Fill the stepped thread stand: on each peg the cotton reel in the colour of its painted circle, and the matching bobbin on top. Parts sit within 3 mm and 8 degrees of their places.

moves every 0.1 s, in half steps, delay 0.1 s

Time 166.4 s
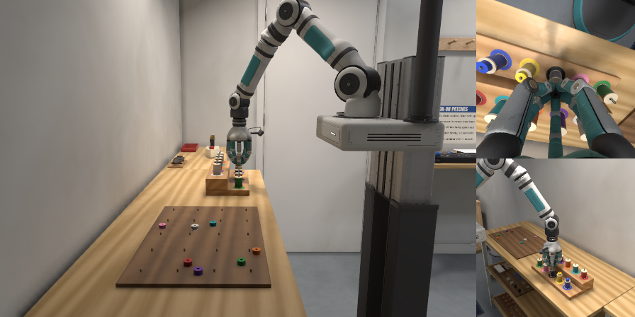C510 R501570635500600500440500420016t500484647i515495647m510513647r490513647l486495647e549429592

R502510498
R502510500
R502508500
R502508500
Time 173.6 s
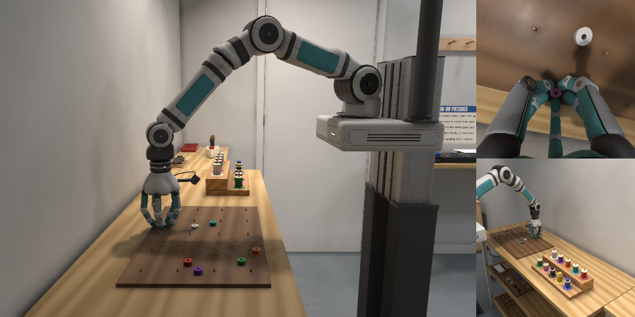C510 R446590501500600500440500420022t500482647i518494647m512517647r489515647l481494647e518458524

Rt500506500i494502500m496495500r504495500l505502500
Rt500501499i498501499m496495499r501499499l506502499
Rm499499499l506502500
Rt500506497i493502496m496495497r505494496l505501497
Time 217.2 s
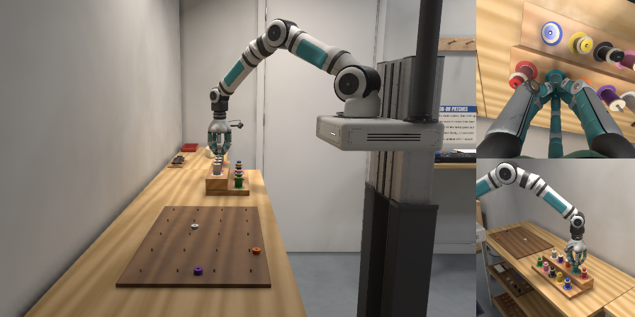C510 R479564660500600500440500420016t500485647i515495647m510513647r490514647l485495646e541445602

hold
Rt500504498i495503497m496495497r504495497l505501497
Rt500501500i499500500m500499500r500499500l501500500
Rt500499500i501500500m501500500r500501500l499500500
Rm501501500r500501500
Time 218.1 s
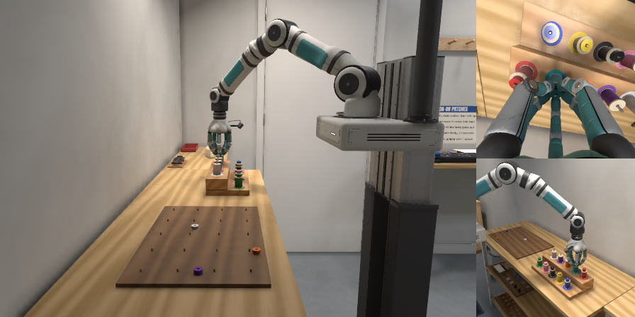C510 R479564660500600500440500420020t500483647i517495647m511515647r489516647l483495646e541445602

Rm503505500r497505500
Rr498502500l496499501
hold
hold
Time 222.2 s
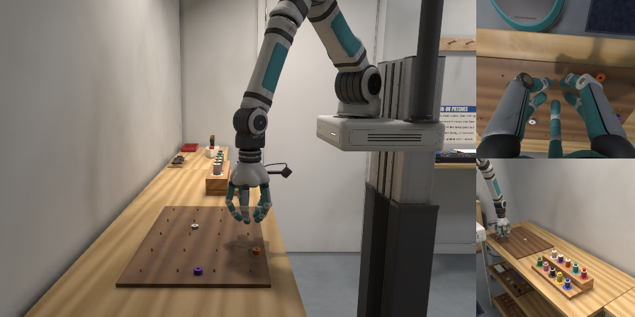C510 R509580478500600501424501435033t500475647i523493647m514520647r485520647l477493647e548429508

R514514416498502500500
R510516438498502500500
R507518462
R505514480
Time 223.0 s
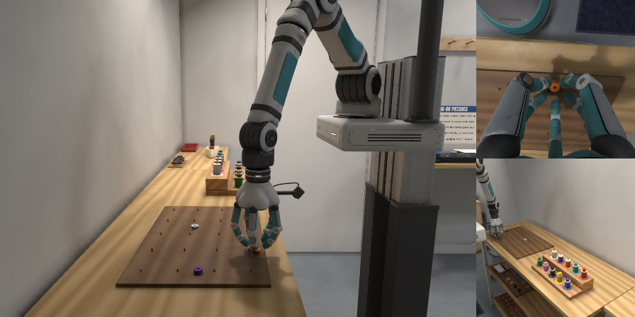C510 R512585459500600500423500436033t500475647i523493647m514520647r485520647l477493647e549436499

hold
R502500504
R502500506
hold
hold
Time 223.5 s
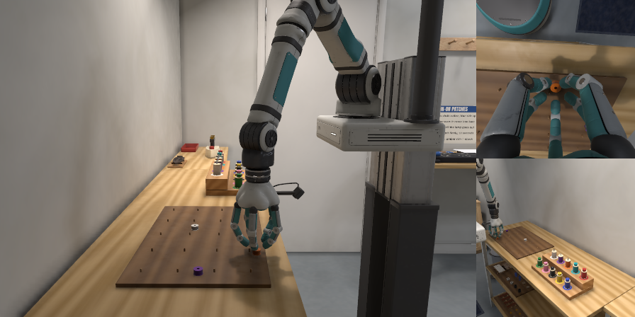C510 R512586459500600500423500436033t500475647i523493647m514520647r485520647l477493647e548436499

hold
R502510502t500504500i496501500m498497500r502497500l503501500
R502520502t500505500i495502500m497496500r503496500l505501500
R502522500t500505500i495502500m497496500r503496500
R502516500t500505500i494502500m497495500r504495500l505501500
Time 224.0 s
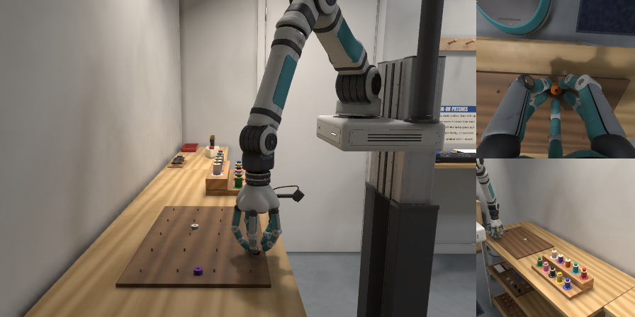C510 R512589459500600500423500436027t500479647i520494647m512517647r487518647l479493647e547439497

R502508502t500505500i494502500m497495500r504495500l505502500
Rt500505500i494502500m497495500r504495500l505502500
Ri494502500m496495500r501499500l505502500
Rt500502499i497501498m498498498r502497498l502501499
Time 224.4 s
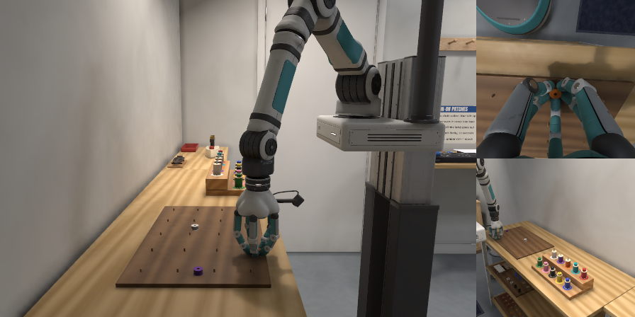C510 R512590459500600500423500436018t500484648i515495648m510513648r490514648l484495647e547439497

Rt500505497i492502495m495494495r505493495l507502496
R502498504t500508495i489503493m494491493r508489493l510503493
R502482508r507490494l510503494
R498466516
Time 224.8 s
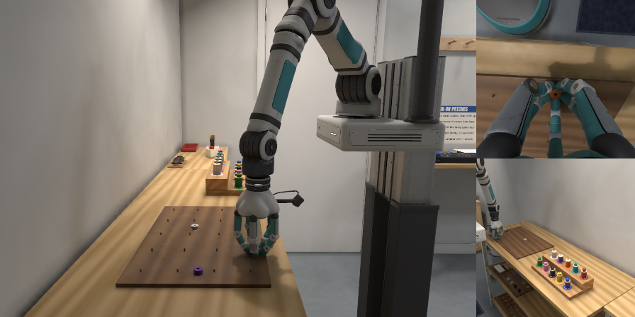C510 R512590459500600500423500436016t500485647i514495647m509512647r490513647l485495647e547438498

R495464546
R490470578
R484474596
R483476604
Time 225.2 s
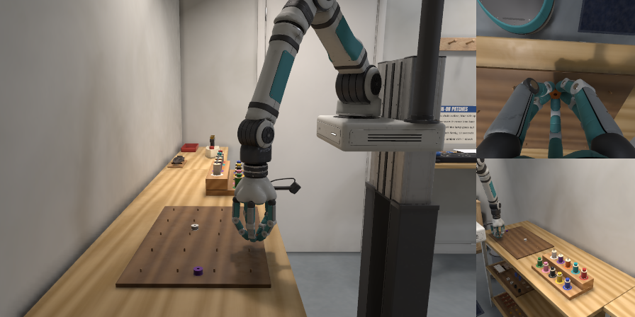C510 R510583471500600500423500436016t500485647i514495647m509512647r490513647l485495646e547431507

R485478606i491504494
R487478606
R485476606
R485476606
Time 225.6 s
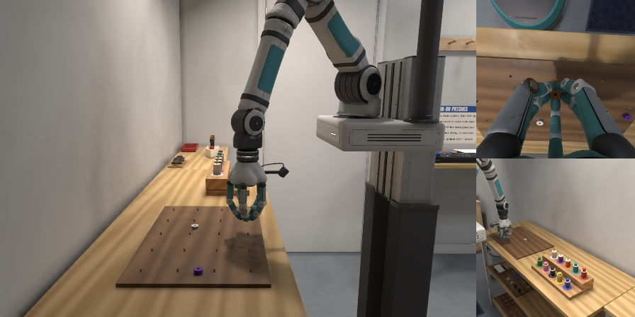C510 R506578495500600499423500436016t500485646i514495646m509512647r490513647l485495646e545424521

R485478606
R485478606
R485476606
R483476606
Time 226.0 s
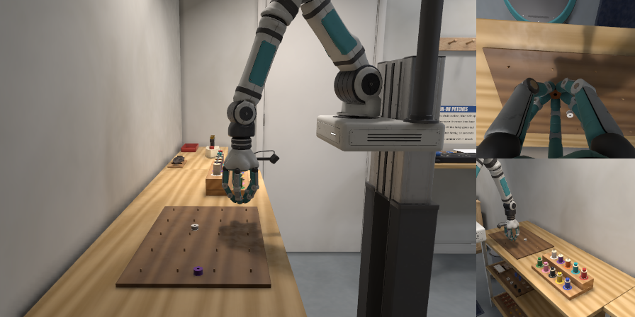C510 R501574518500600499423500436016t500485646i514495646m509512647r490513647l485495646e545420535

R483478606
R483478606i491505495m495492495
R483476606
R485478606
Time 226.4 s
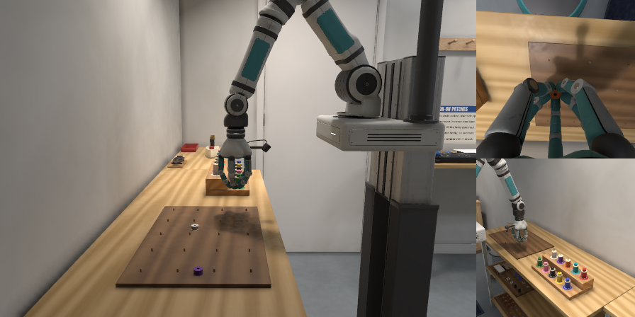C510 R497569542500600499423500436016t500485646i514495646m509512647r490513647l485495646e547417548

R483478606
R483476606
R483476606
R485478606
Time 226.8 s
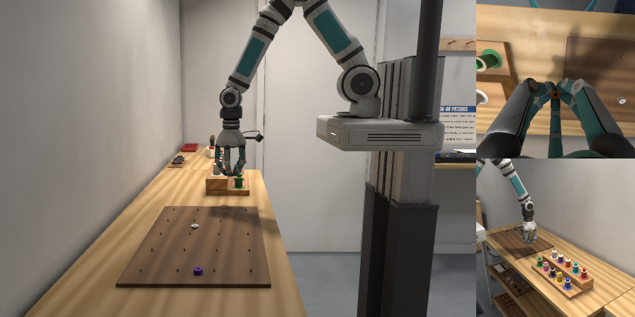C510 R493564566500600499423500436016t500485646i514496646m509513647r490513647l485495646e549416559

R483478606
R483478606
R485478606
R485478606
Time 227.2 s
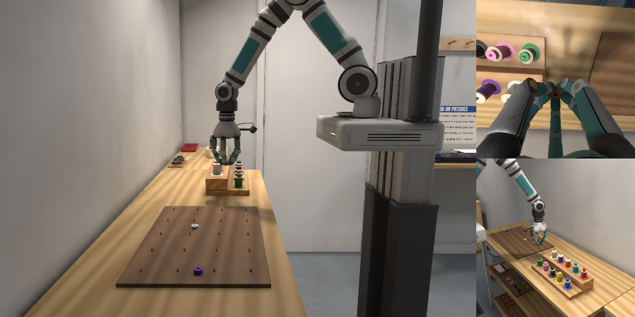C510 R489559589500600500423500436016t500485646i514496646m509512647r490513647l485495646e549418569

R485478604
R485478604
R483478604
R483478604i491504496
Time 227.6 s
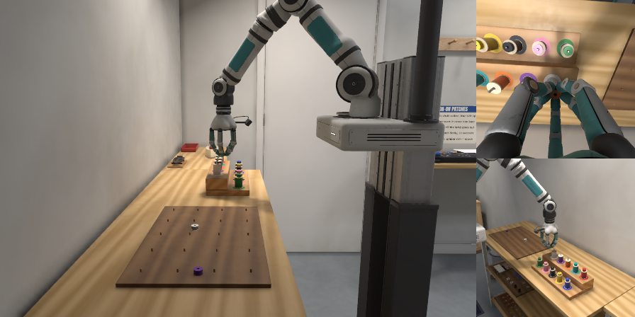C510 R485554613500600500423500436016t500485646i514496646m509513647r490513647l485495646e548422578

R485478604
R487484602
R488504586
R490524566
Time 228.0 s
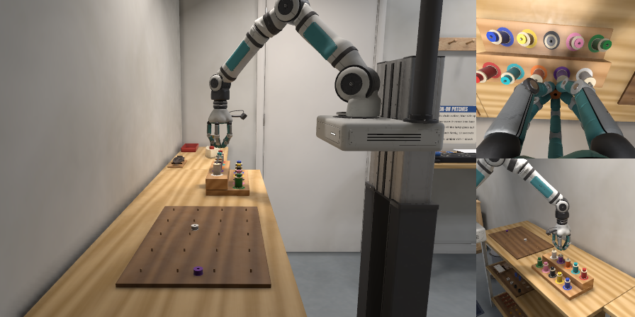C510 R480551636500600500423500436016t500485646i514496647m509513647r490513647l485495646e546429588

R495532536
R500530512
R502516500
R502504498
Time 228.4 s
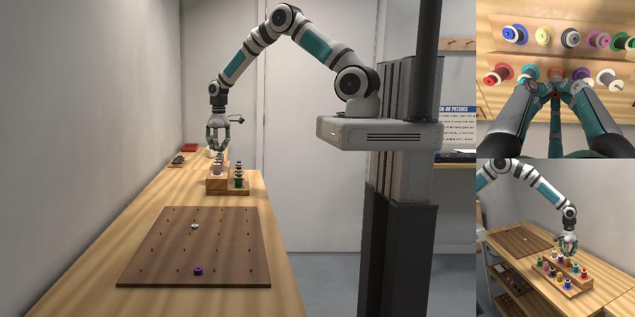C510 R479558643500600500423500436016t500485646i514496647m509513647r490513647l485495646e543434593

hold
hold
hold
hold
R502498496
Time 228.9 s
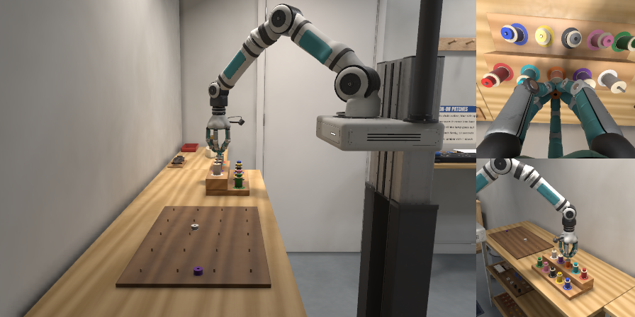C510 R479558643500600500423500436016t500485646i514496647m509513647r490513647l485495646e543434592

hold
R502496496
hold
hold
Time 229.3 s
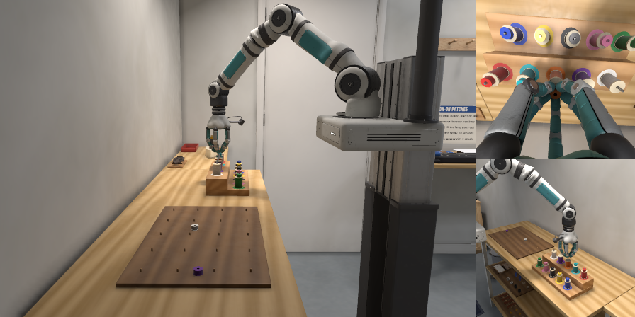C510 R479558643500600500423500436016t500485646i514496647m509513647r490513647l485495646e543434592

hold
R502502500
R502506498
R502508498
R504508498
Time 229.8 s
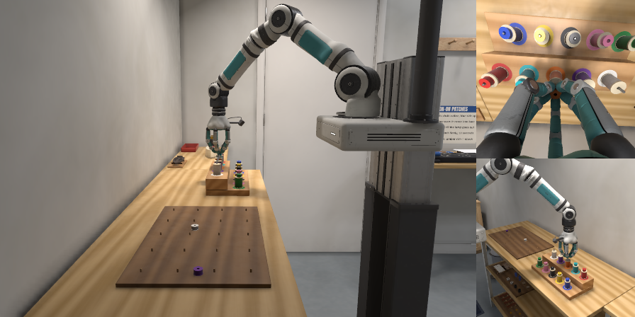C510 R479559643500600500423500436016t500485646i514496647m509513647r490513647l485495646e542435593

R504508498
R502510498
R502510498
R502508500
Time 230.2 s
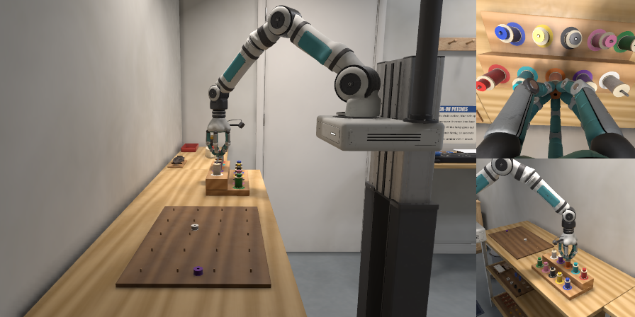C510 R479562643500600500423500436016t500485646i514496647m509513647r490513647l485495646e542436593

R502508500
R502508498
R502506498
hold
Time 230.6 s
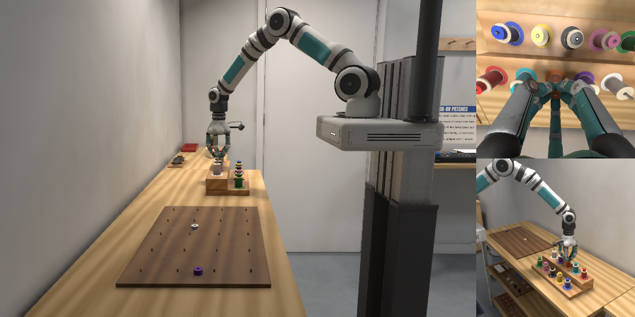C510 R479564643500600500423500436016t500485646i514496647m509513647r490513647l485495646e541437594

hold
Rt500505497i492504495m497493496r506492495l508502496
Rt500502499i497501498m499497498r502497498l503501498
Rt500499500i501500500m500501500r500501500l499500500
hold
Rt500499500i501500500m500501500r499501500l499500500
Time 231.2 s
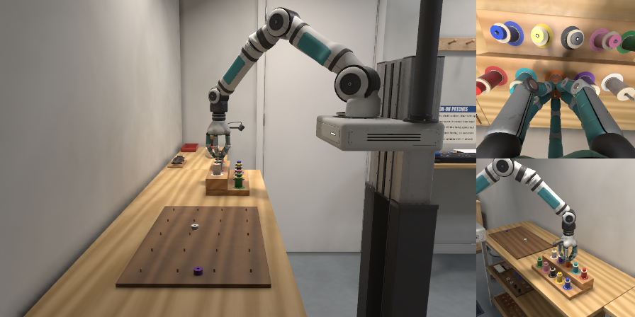C510 R479564643500600500423500436018t500483647i515495647m510514647r490514647l484495647e541437594

Rm501501500
Rt500497500i503499500m502502500r498502500l498499500
Rt500494500i507498500m504505500r496505500l494498500
Rt500494500i507498500m504505500l494498500
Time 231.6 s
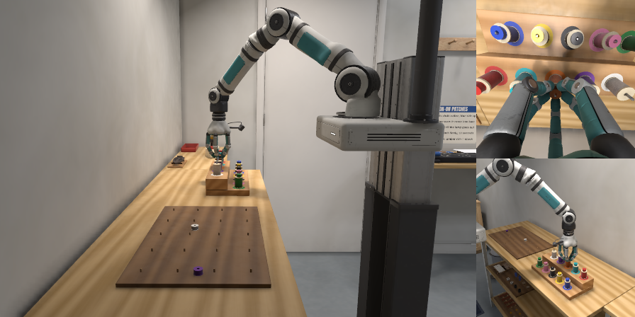C510 R479564643500600500423500436022t500481647i517494647m511515647r488516647l482494647e541437594

hold
Rt500498500
hold
R502496498i500500499r500500499
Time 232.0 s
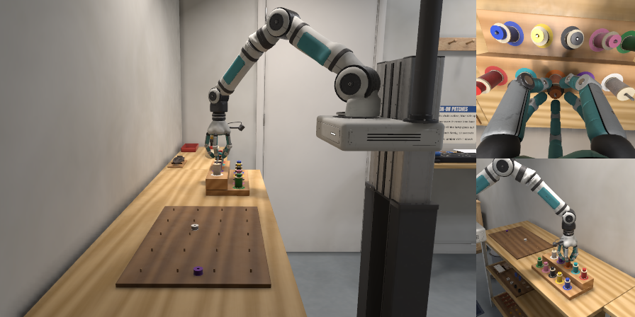C510 R479564643500600500423500436033t500476647i523493647m514520647r485520647l477493647e541437594

R502482498
R502462496
R501448476
R501444450
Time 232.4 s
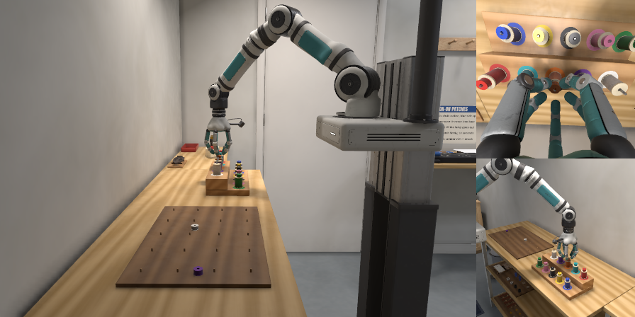C510 R479557641500600500423500436033t500476647i523493646m514520647r485520646l477493647e543433591

R502464422
R501492400
R499508392
R499514392
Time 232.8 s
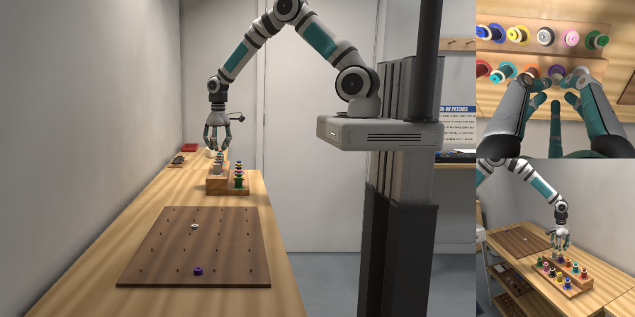C510 R479554620500600501423500436033t500476647i523493646m514520647r485520646l477493647e545425580

R501514394
R501514394
R501514394
R501516394
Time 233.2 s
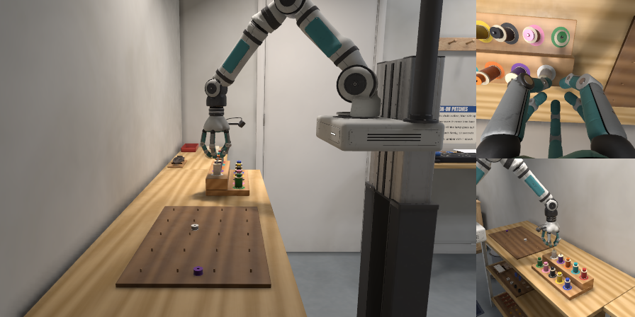C510 R479558596500600501423501436033t500476647i523493646m514520647r485520646l477493647e545422570

R499514394
R501514394
R501516394
R501516394
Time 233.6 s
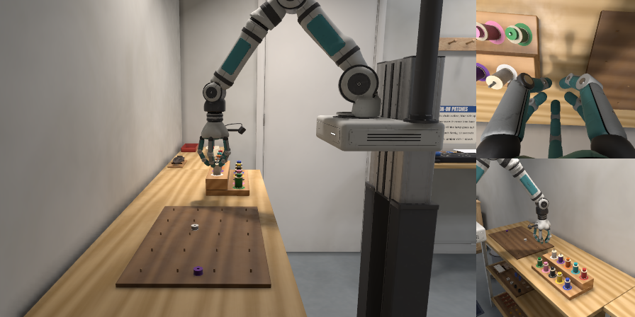C510 R479561572500600501423501436033t500476647i523493646m514520647r485520646l477493647e543420560

R501514394
R501514396
R501516396
R499516396
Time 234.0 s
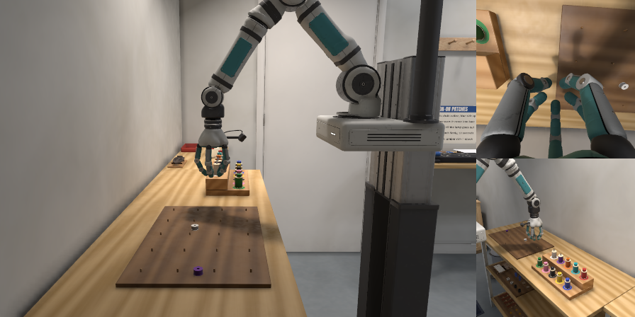C510 R479565548500600501423501436033t500476647i523493646m514520647r485520646l477493647e541421549

R499514396
R501514396
R501514396
R499514396
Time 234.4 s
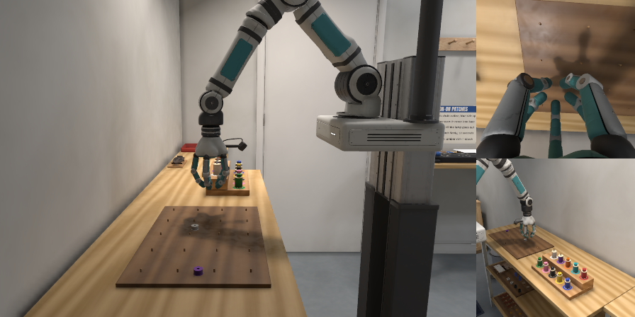C510 R479569524500600501423501436033t500476647i523493646m514520647r485520646l477493647e539424537

R501514396
R499514396
R501514396
R501514398
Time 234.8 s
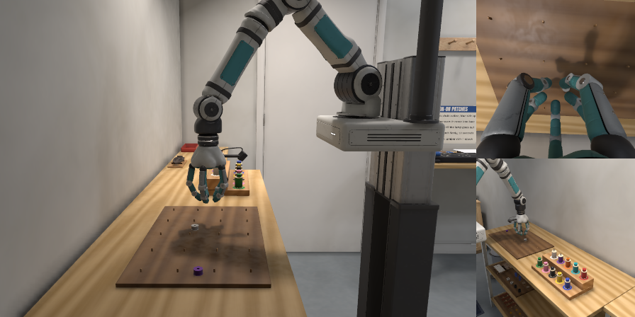C510 R479573500500600501423501436033t500476647i523493646m514520647r485520646l477493647e537430525

R499514398
R499516396
R501516396
R501514396
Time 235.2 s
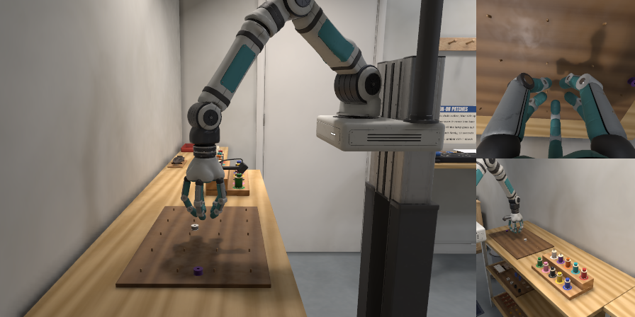C510 R479577477500600501423501436033t500476647i523493646m514520647r485520646l477493647e536437512

R501514396
R501514396
R499514398
R499514398
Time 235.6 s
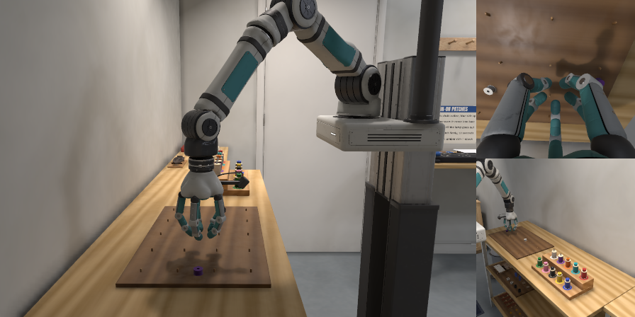C510 R479580453500600501423501436033t500476647i523493646m514520647r485520646l477493647e536448500

R502514408
R502512422
R501514448
R501516470
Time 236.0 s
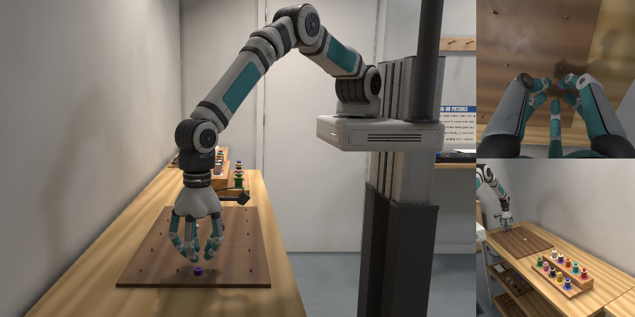C510 R479584435500600501423501436033t500476647i523493646m514520647r485520646l477493647e537459492

R502510488
hold
hold
hold
